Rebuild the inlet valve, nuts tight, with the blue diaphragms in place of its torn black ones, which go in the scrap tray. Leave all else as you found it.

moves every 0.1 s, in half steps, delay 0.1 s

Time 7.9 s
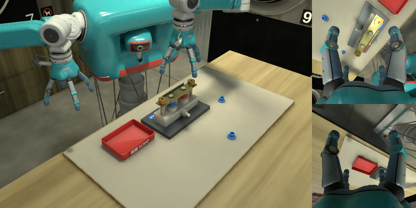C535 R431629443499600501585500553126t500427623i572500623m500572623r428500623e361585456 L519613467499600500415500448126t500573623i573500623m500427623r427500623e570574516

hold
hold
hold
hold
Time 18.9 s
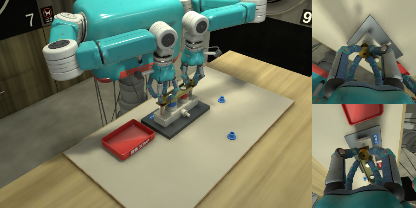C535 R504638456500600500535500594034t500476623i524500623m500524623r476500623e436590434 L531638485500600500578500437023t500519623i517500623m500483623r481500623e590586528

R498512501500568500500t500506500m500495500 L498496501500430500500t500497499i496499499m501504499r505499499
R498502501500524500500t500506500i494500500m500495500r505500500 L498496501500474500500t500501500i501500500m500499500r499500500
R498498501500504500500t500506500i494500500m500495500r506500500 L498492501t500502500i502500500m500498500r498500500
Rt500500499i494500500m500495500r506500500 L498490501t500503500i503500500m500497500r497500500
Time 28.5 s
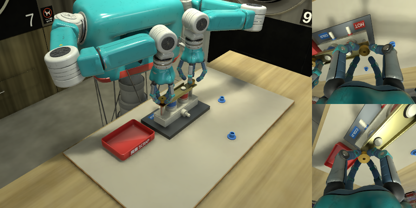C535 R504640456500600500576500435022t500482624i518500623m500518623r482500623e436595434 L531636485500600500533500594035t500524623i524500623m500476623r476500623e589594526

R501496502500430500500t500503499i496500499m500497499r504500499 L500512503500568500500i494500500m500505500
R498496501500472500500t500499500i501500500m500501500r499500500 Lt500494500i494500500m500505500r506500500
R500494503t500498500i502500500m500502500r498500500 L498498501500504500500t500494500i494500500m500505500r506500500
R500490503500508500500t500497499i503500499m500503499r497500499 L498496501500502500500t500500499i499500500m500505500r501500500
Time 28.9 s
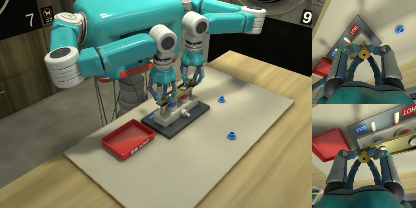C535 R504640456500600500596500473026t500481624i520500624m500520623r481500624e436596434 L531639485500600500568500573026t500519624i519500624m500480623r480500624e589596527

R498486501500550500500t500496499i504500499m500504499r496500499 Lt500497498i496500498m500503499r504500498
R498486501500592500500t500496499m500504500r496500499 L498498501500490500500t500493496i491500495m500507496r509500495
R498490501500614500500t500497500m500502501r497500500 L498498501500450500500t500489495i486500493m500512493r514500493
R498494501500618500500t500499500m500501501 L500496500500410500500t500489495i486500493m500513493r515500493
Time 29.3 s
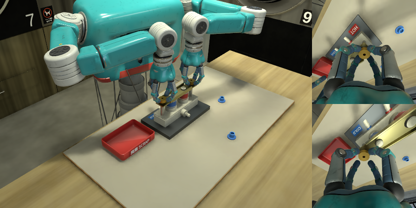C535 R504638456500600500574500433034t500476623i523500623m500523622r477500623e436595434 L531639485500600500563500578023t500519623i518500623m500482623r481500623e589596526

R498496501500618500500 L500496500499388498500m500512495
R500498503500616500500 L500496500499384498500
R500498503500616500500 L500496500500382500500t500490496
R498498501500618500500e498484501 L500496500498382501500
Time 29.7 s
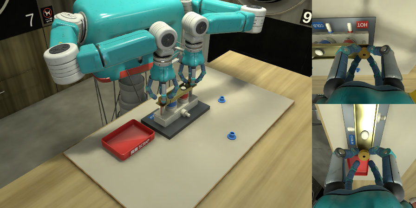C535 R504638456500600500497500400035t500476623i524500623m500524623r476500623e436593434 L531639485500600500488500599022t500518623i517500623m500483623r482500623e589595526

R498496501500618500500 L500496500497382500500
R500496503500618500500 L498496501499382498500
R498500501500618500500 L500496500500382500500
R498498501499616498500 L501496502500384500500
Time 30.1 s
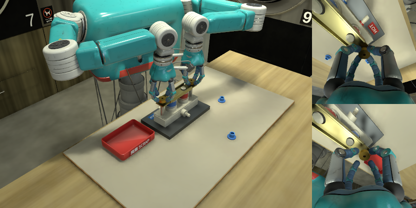C535 R504638456500600500422500438035t500476623i524500623m500524623r476500623e436591434 L531639485500600500416500554022t500518623i517500623m500482623r482500623e590594527

R500496503499616498500 L500496503500382500500e501488502
R498496501500618500500 L500496503500382500500
R500498500500618500500 L500496503499382498500
R498496501500618500500 L500496503499382498500
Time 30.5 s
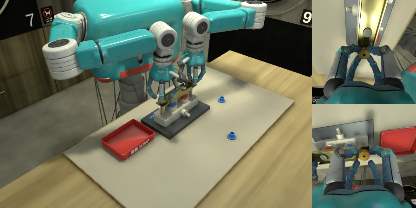C535 R504638456500600500402500519035t500476623i524500623m500524623r476500623e436590434 L531639485499600501404500471022t500518623i517500623m500483623r482500623e590592527

R500496503502618499500 L500496503499384498500
R500496503502616499500 L500496503500384500500
R500498503500616500500 L500496503500382500500
R500498503500618500500 L500496503500382500500i487501494m500513494r514501494
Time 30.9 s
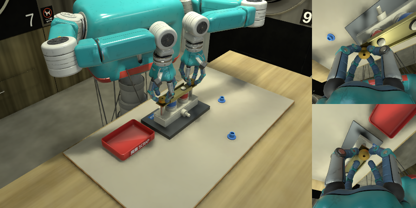C535 R504638456500600500451500587035t500476623i524500623m500524623r476500623e435588434 L531639485500600500460500409022t500518623i517500623m500483623r482500623e590590528

R500498500500618500500 L498496504499382498500
R500498500500618500500 L497496502499382498500
R500506503500618500500 L498496501500382500500
R500514503500608500500t500504500i496500500m500496500r503500500 L498496501500382500500i486501494r513501494
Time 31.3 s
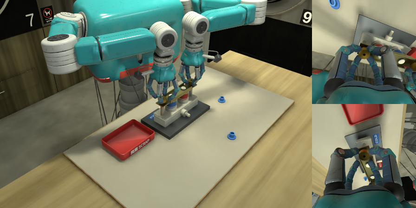C535 R504638456500600500535500594035t500476623i524500623m500524623r476500623e435586434 L531639485500600500544500410022t500518623i518500623m500483623r482500623e590588528

R498512501500568500500t500505500m500495500r504500500 L498496501500384500500i486501494r513501494
Rt500505500i496500500m500495500 L498496501499392498500t500492497i490501496m500510496r510501496
R498498501500504500500t500505500i495500500m500495500r504500500 L498496501499430498500t500497499i496500499m500503499r504500499
Rt500501500i495500500m500495500r504500500 L498496501500472500500t500501500i501500500m500499500r499500500
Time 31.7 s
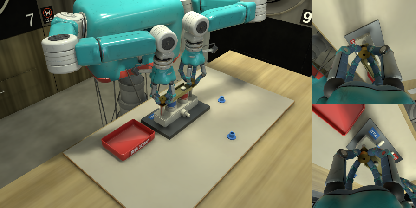C535 R504640456500600500570500572026t500480623i520500623m500519623r479500623e435586434 L531638485500600500595500469023t500518623i518500623m500482623r482500623e590585528

Rt500499500i495500500m500494500r504500501 L498492501t500502500i502500500m500498500r498500500
Ri500500499m500500499r502500500 L498490501t500503499i503500499m500497499r497500499
Rt500506498i494500497m500494497r504500498 Lt500504499i504500499m500496499r496500499
Rt500510496i489500495m500489494r509500495 Lm500496500r496500500
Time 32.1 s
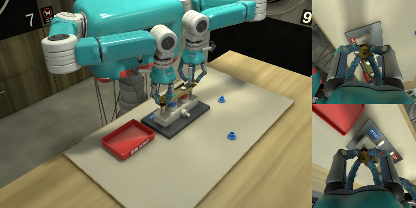C535 R504640456500600500570500572025t500480624i519500624m500518624r481500624e435586434 L531637485500600500597500474028t500522623i521500623m500480623r479500623e589585528

Rt500510496i487500494m500487494r511500494 Lt500502500i503500500
Rt500507497i490500496m500489495r508500496
R498496501500492500500 L500496503500508500500m500499500
R498496501500452500500 L500492503500548500500e502494503
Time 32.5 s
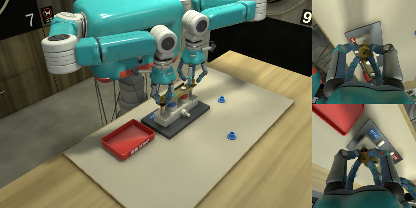C535 R504640456500600500569500572022t500482623i518500623m500517623r482500623e435586434 L531637485500600500596500474034t500524623i524500623m500477623r476500623e589585528

R498496501500410500500 L500488503500592500500
R500496503500388500500 L498490501500614500500
R500496503500384500500 L498494501500618500500
R498496501499382498500 L500496500500618500500
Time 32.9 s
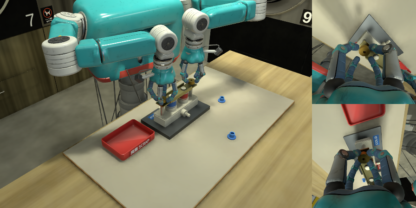C535 R504640456500600500511500599022t500482623i518500623m500517623r482500622e435587434 L531636485500600500559500420035t500524623i524500623m500476623r476500623e589585528

R500496503499382498500 L501498502500616500500
R501496502500382500500 L500498500500616500500
R501496502500382500500 L500498503500618500500
R500496503500382500500t500508497i489501495e500500500 L498496501500618500500
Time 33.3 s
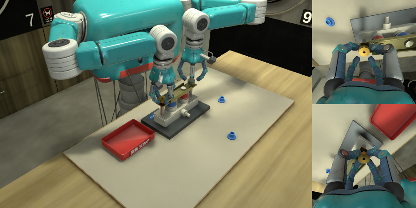C535 R504640456500600500431500573022t500482623i518500623m500517623r482500622e435590434 L531636485500600500478500403035t500524623i524500623m500476623r476500623e590588528

R500496503499382498500t500509496i488501494m500488494r509501496 L498496501500618500500
R500496503499384498500i486501494m500486494r511501496 L500498500500616500500
R500496503500384500500t500510495i486501493m500486493r511501495 L500498503500616500500
R500496503498382501500t500508496i488501494m500488494r509501496 L498498501500618500500
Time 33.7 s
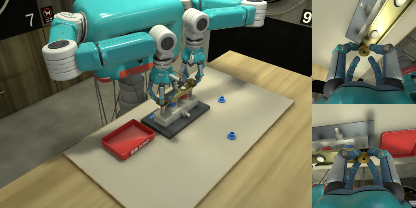C535 R504640456500600500400500495021t500482623i518500623m500517623r483500623e435590434 L531636485500600500411500454035t500524623i524500623m500476623r476500623e590590527

R500496503500382500500t500509496i487501494m500486494r510501495 L498498501500618500500
R500496503500382500500i486501494m500486493r511501495 L500498500500618500500
R500496503500382500500i486501494r511501495 L500496503500618500500
R500496503500382500500i486501494r511501495 L500496503500616500500
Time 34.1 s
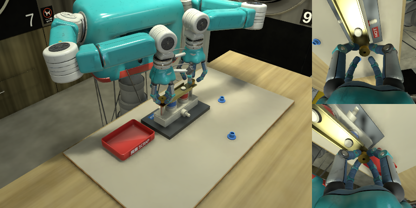C535 R504640456500600500439500421021t500482623i517500623m500517623r483500623e436592434 L531636485500600500408500538035t500524623i524500623m500476623r476500623e590592527

R500496503500382500500i486501493r511501495 L497496502502616499500
R500496503500382500500 L497498502502618499500
R500496503500382500500i486501493r511501495 L498498501500618500500
R500496503500382500500t500510496i486501493r511501495 L500498503500618500500
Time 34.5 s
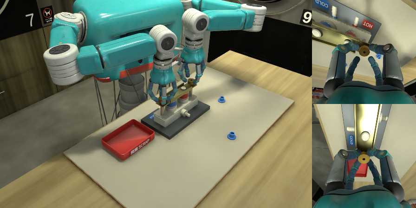C535 R504640455500600500521500402021t500482623i517500623m500517623r483500623e436594434 L531636485500600500469500595035t500524623i524500623m500476623r476500623e589594526

R500496503500382500500t500508496i488501494m500488494r509502496 L500498503500618500500
R498496501500382500500t500509496i487502494m500486494r510502496e500498500 L498506501500616500500
R498496501498390501500t500506497i492501496m500491496r506501497 L498514501500608500500t500496500i496500500m500504500r504500500
R498496501497430500500t500502499i497500499m500497499r502500499 L498512504500568500500i495500500r505500500
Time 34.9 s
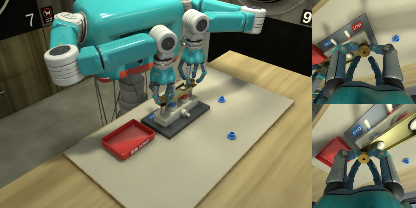C535 R504640456500600500588500453021t500482623i517500623m500517623r482500623e436594434 L531637485500600500552500586034t500524623i524500623m500476623r476500623e589596526

R498496501499474498500t500499500i501500500m500501500r499500500 L500504503500526500500t500496500i495500500m500504500r505500500
R498492501t500498500i502500500m500502500r498500500 L498498501t500496500i495500500m500505500r505500500
R498490501500508500500t500497500i503500500m500503500r497500500 Lt500496500i495500500m500505500r506500500
R498486501500550500500t500496500i504500500m500504500r496500500 Lt500501500i495500500m500505500r501500500
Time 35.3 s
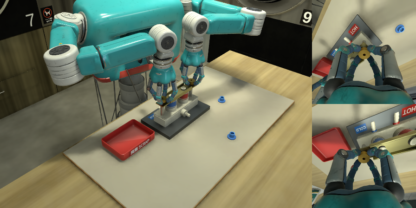C535 R504639456500600500596500472026t500480623i520500623m500519624r480500623e436594434 L531639485500600500568500573025t500519623i519500623m500481623r481500624e589598526

R498484501500592500500i504500500m500505500 L498498501500492500500t500498499i497500499m500503499r504500498
R498488501500612500500t500498500r497500500 L498498501500452500500t500494497i492500496m500507496r509500495
R500496503500616500500 L500498500500410500500t500490496i488500493m500511494r514500493
R500498503502618499500 L500496500500388500500t500490496i487500493m500512494r515500493
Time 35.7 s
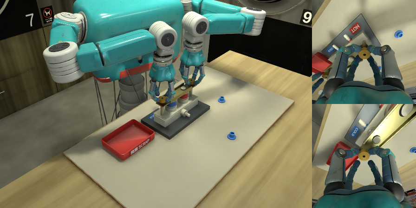C535 R504637455500600499558500419034t500476623i523500623m500524623r477500623e436592434 L531639485500600500549500587022t500519623i517500623m500483623r481500623e589597526

R500498503502618499500 L500496503500382500500
R498498501500618500500 L500496503500382500500
R498496501500618500500 L498496501500384500500
R498496501500618500500 L500496503499382498500
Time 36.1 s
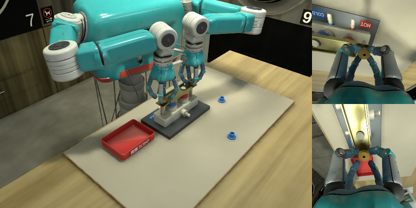C535 R504638456500600500476500403034t500476623i524500623m500524624r476500623e436591434 L531639485500600500466500594021t500518623i517500623m500483623r482500623e589597527

R498496501500618500500 L500496503499382498500
R500498503500618500500 L500496503500382500500
R500498503500616500500 L500496503498382501500
R497498502500616500500 L498496501500382500500
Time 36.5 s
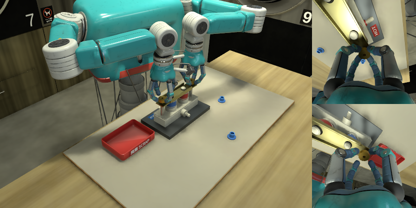C535 R504638456500600500410500456035t500476623i524500623m500524624r476500623e436590434 L531639485500600500406500535021t500518623i517500623m500483623r482500623e590595527

R498496501499618498500 L498496501500384500500
R500496503499618498500 L498496501499384498500
R500496503500618500500 L500496503499382498500
R498498501500618500500 L500496503499382498500
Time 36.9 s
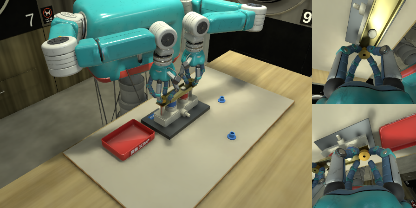C535 R504637456500600499408500540035t500476623i524500623m500524624r476500623e435588434 L531639485500600500412500452021t500518623i517500623m500483623r482500623e590594527

R500498500500616500500e500484503 L498496501500382500500
R500496503500616500500 L498496501500382500500
R500496503500618500500 L498496501499382498500e502486503
R498498501502618499500 L498496501499382498500
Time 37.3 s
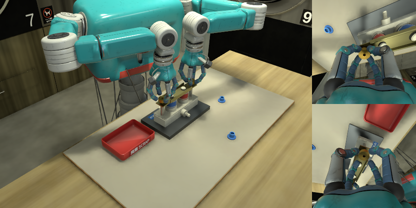C535 R504638456500600500471500596035t500476623i524500623m500524624r476500623e435585435 L531639485500600501480501402021t500518623i517500623m500483623r482500623e590593527

R498500501502618499500 L498496501499382498500
R498508501500618500500 L498496501500382500500
R500514500500608500500t500505500i496500500m500495500r504500500 L498496501498382501500
R500510500500568500500i495500500m500494500 L498496501499382498500
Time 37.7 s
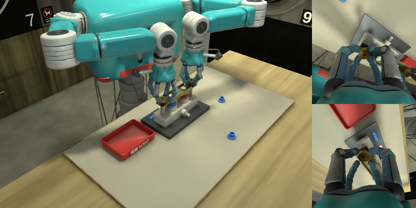C535 R504639456500600500554500584034t500476623i524500623m500524624r476500623e435583435 L531639485499600500562501422021t500518623i517500623m500483623r482500623e590590528

R498502501t500506500i495500500m500494500r505500500 L498496501500390500500t500493497i490501496m500509496r510501496
R500498503500504500500t500506500i494500500m500494500r505500500 L498496501500430500500t500498499i497500499m500503499r504500499
Rt500501500i494500500m500494500r505500500 L498496501500474500500t500501500i501500500m500499500r499500500
Rt500500499i499500499m500499499r503500500 L498492501t500502500i502500500m500498500r498500500
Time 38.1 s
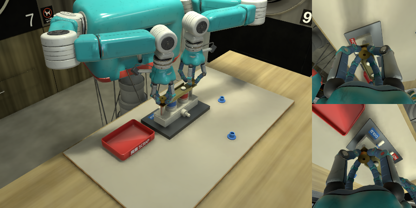C535 R504640456500600500570500572023t500481624i519500624m500518624r481500623e435583435 L531638485500600500597500474023t500519623i518500623m500483623r481500623e590588528

Rt500506497i494500497m500494497r505500498 L498490501t500503500i503500500m500497500r497500500
Rt500511495i489500494m500489494r510500495 Lt500504500i504500500m500496500r496500500
Rt500510496i490500495r509500495 L500494503t500503500
L500496503i503500500m500497500
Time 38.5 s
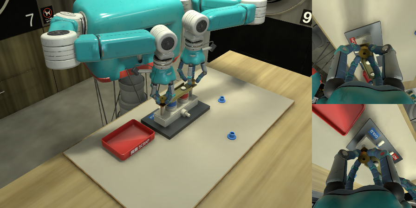C535 R504640456500600500570500572022t500482623i518500623m500517623r482500623e435583435 L531638485500600500597500474030t500523623i521500623m500479623r478500623e590588528

Rm500490496 Li502500500m500497500
R498496501500492500500t500510496i489500495m500489495r510500495 L498498501500508500500m500498500r499500500
R498496501500452500500m500488495 L501492502500548500500i501500500
R500496503500410500500 L501488502500592500500
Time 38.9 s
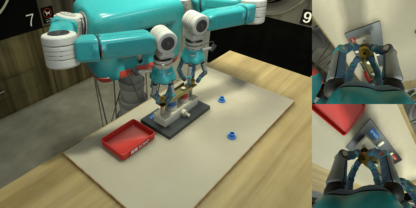C535 R504640456500600500565500576021t500482623i517500623m500517623r482500623e435583435 L531637485500600500595500468034t500524623i523500623m500476623r476500624e590588528

R500496503499388498500 L500490503500612500500
R500496503499384498500 L498494501500616500500
R500496503500382500500t500511495i487499494m500487494r511499495 L498496501500618500500
R500496503498382501500 L501498502500618500500
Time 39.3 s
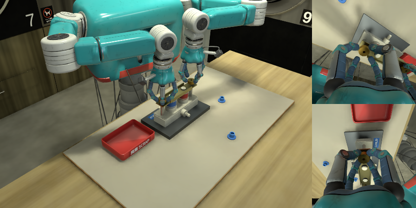C535 R504640456500600500490500599021t500482624i517500623m500517623r482500622e435585435 L531636485500600500541500409034t500524623i524500623m500476623r476500624e590589527

R500496503500382500500i487499494m500486493r512499494 L501498502500618500500
R500496503500382500500i487499494 L500498503500618500500t500501500
R500496503500382500500i487499494r512499495 L498498501500618500500
R500496503499382498500i487499494r512499495 L500498500500616500500
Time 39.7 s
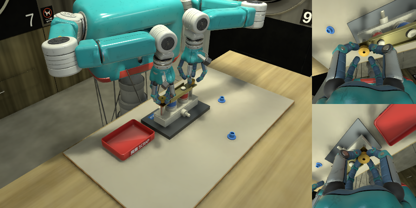C535 R504640456500600500417500556021t500482624i517500623m500517623r482500622e435588434 L531636485500600500457500410035t500524623i524500623m500476623r476500624e590591527

R500496503500382500500 L500496500500616500500
R500496503500382500500e500500500 L498496501500618500500
R500496503500382500500 L500498503500618500500
R500496503500382500500 L500498503500618500500
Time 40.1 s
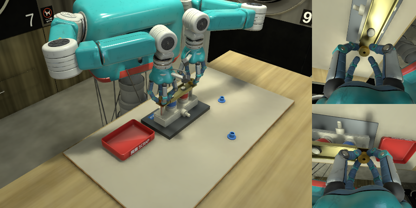C535 R504640456500600500404500473021t500482623i518500623m500517623r483500623e435589434 L531636485500600500403500474035t500524623i524500623m500476623r476500624e589593527

R500496503500384500500 L498498501500618500500
R500496503500384500500 L498496501500618500500
R500496503500382500500 L498496501500616500500e501490502
R500496503500382500500 L498498501500616500500e502480503
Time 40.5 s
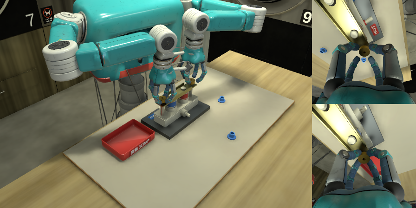C535 R504640456500600500458500409021t500483623i518500623m500517623r483500623e435591434 L531636485500600500418500557035t500524623i524500623m500476623r476500624e589595526

R500496503500382500500 L500496503500618500500
R500496503500382500500 L498496504500618500500
R500496503500382500500 L497498502500618500500
R498496501499382498500e497500500 L497500502502618499500
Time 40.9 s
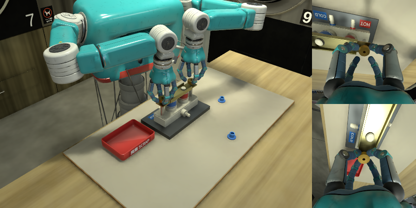C535 R504640456500600500542500409021t500482623i517500623m500517623r482500623e436593434 L531636485500600500490500600035t500524623i524500623m500476623r476500624e590593527

R498496501500382500500 L500508503502616499500
R498496501498392501500 L500514503500608500500t500496500i495500500m500504500r505500500
R501496502500432500500 L500512503500568500500t500495500i494500500m500505500r506500500
R498492501500474500500i487499494r512499494 L498502501500526500500t500495500i494500500r506500500
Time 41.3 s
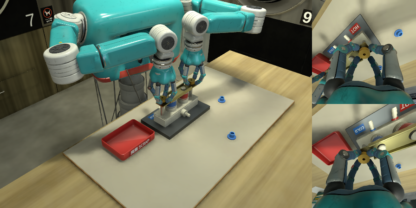C535 R504640456500600500594500467021t500482623i517500623m500517623r482500623e436593434 L531638485500600500565500576031t500522623i522500624m500478623r478500624e589596526

R498490501 L498498501500504500500t500495500i494500500m500505500r506500500
Rt500509496i489499495m501488494r510499495 Lt500499500i494500499m500505500r502500499
Ri489499495r510499495 Li499500499m500505500r501500499
Rt500508496i491499496m501490495r508499496 Lt500496499i495500498m500503499r506500498
R498496501i491499497m501490496r508499497 L498498501500492500500t500492497i490500495m500507496r512500495
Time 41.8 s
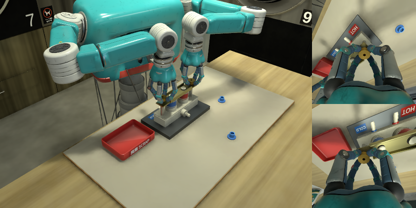C535 R504639456500600500596500472021t500482624i517500623m500517623r482500623e436593434 L531639485500600500568500573024t500520624i518500624m500482624r481500624e589596526

R498488501i491499497r508499497 L498496501500452500500t500491496i488500494m500509495r513500494
R497480500500504500500i491499496r509499496 L498496501500410500500i488500495
R499482488500526500500t500508497i491499496r509499496 L500496500499388498500
R500492473499552498500i491499496r509499496 L500496500499384498500m500509496
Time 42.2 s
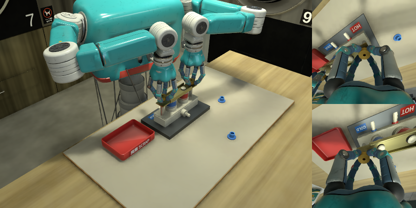C535 R504637455500600500596500471021t500482623i518500623m500517623r482500623e436592434 L531639485500600500540500592022t500518623i517500623m500483623r482500624e589596526

R499510457499576498500i491499496r509499496 L500496500500382500500r513500495
R498524445500594500500i491499495r509499496 L500496500498382501500i488500495
R500534441502604499500i491499495r509499496 L498496501497382500500i487500494m500510495
R500538441500604500500t500509496i490498496m501489495r509498496 L500496503499382498500t500492496
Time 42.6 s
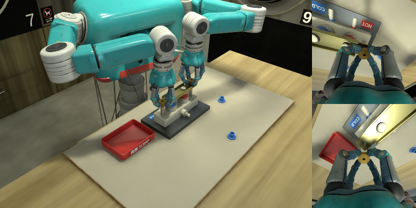C535 R504639447500600500568500427021t500482624i518500623m500517623r482500623e434592433 L531639485500600500456499590022t500518623i517500624m500483623r482500624e590595527

R498542442500604500500i489498495m501488494r511498495 L500496503500382500500t500491496r514500494e502486503
R498544442500604500500t500511495i487498494m501487493r512498494 L500496503500382500500m500511495
R500548441499604498500i487498494m501486494r513498494 L500496503500384500500
R501554443499602498500i487498494r512498494 L500496503500384500500i486501493r514501493
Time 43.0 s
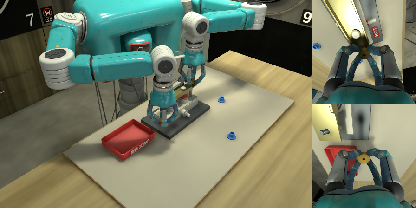C535 R504649434500600500497500400021t500482624i517500623m500517623r482500623e432597433 L531639485500600500403500525022t500518623i517500624m500483623r482500624e590592527

R500560451500590500500i487498494m501487494r512498494 L500496503500382500500m500512494
R499560461500572500500i487498494m501486493r512498494 L500496503499382498500t500491496r515501493
R499546478499540498500t500510495i489498495m501488494r510498495 L500496503499382498500
R498530494499514498500t500506497i493499497m501493497r506499497 L498496501499382498500t500490496i485501493r515501493
